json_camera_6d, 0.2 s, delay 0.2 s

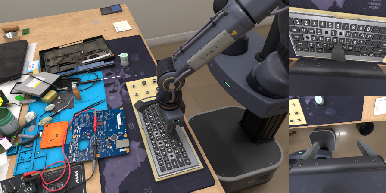R 12 -460 900, 6 72 69, -26 -66 71, 110. L 77 107 698, 6 72 69, -25 -66 71, 0. Base. Camera 596, -6 -72 -69
{"right": {"position": [0.012, -0.460, 0.900], "rotation": [-0.965, 0.217, -0.146, -0.255, -0.658, 0.709], "gripper": 0.110}, "left": {"position": [0.077, 0.107, 0.698], "rotation": [-0.965, 0.216, -0.146, -0.255, -0.656, 0.710], "gripper": 0.000}, "base": [0.000, 0.000, 0.000]}

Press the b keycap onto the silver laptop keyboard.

{"right": {"position": [0.011, -0.459, 0.899], "rotation": [-0.965, 0.217, -0.147, -0.255, -0.658, 0.708], "gripper": 0.110}, "left": {"position": [0.067, 0.072, 0.705], "rotation": [-0.965, 0.217, -0.146, -0.254, -0.656, 0.711], "gripper": 0.030}, "base": [0.000, 0.000, 0.000]}
